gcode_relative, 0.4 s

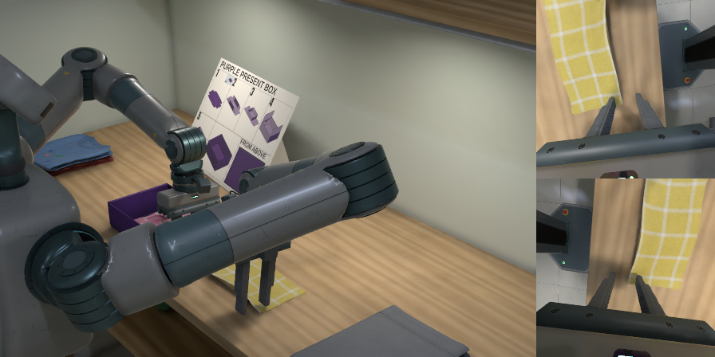R 467 -95 825, -7 9 -99, 100 0 -7, 46. L 467 126 825, -7 -9 -99, -100 0 7, 46. Base. Camera -379 -1306 1754, 54 73 -41, 80 -60 -3

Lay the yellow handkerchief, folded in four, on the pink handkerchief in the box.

T1 G91 G1 X-0.2 Y-0.3 Z13.0 A-0.4 B0.4 C-4.1 S45.9
T2 G91 G1 X-0.2 Y-0.6 Z15.0 A0.5 B-0.9 C-4.1 S46.1
